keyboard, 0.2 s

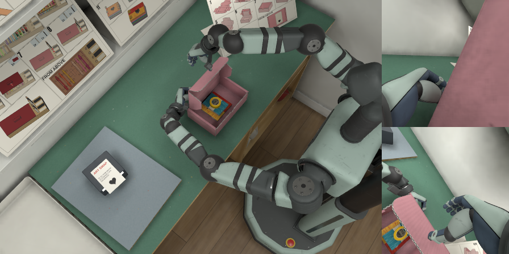R -8 1062 705, 18 98 -10, -85 20 49, 60, tips 12 3 105, 18 76 105, 3 75 105, -10 76 102. L -31 1266 713, 83 37 42, 45 1 -89, 0, tips 12 -34 105, 18 -43 106, 3 -42 106, -10 -43 103. Base. Camera 2119, -4 92 40, 100 4 0

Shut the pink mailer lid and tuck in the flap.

R> d1 f9 s8 q1 L> d10 s4 thumb 3 -21 -12 index -2 14 -6 middle 1 7 -4
